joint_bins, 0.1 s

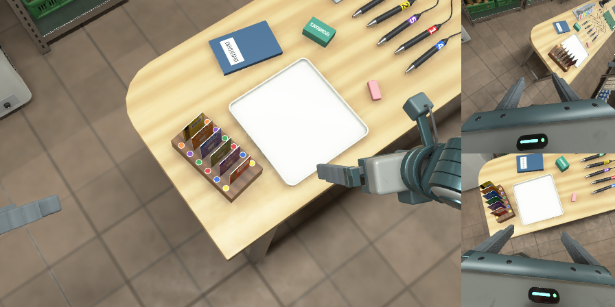R joints 85 28 -78 104 -107 81 -125, 664 -33 187, 33 25 -91, 37 -92 -12, 128. L joints 1 67 27 127 86 -88 48, 495 458 226, 53 -30 -80, 19 -87 45, 74. Torso joints 738. Camera 369 138 936, 35 5 -94, 17 -99 0

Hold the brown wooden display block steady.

126 128 128 131 124 124 128 255 144 134 105 130 124 132 143 148 128
